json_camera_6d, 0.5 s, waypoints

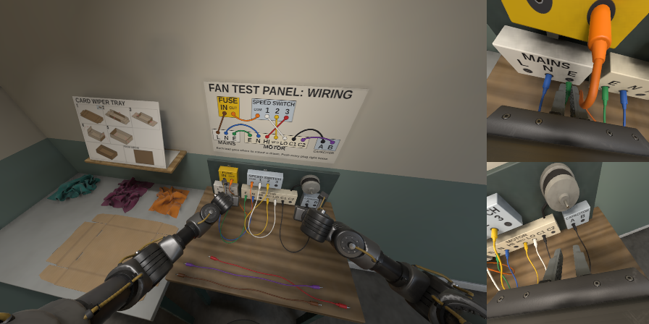R 261 206 670, 24 12 96, 94 22 -26, 21. L -64 192 884, 12 10 99, 99 11 -13, 10. Base. Head 0 40. Camera 1642, 0 -77 -64
{"right": {"position": [0.261, 0.206, 0.670], "rotation": [0.238, -0.970, 0.059, 0.941, 0.215, -0.261], "gripper": 0.021}, "left": {"position": [-0.064, 0.192, 0.884], "rotation": [0.123, -0.989, 0.084, 0.985, 0.112, -0.128], "gripper": 0.010}, "base": [0.000, 0.000, 0.000], "head": [0.000, 0.699]}

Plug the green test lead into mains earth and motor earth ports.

{"right": {"position": [0.262, 0.206, 0.670], "rotation": [0.238, -0.969, 0.059, 0.941, 0.215, -0.260], "gripper": 0.021}, "left": {"position": [-0.061, 0.181, 0.896], "rotation": [0.122, -0.989, 0.078, 0.985, 0.111, -0.128], "gripper": 0.000}, "base": [0.000, 0.000, 0.000], "head": [0.001, 0.699]}
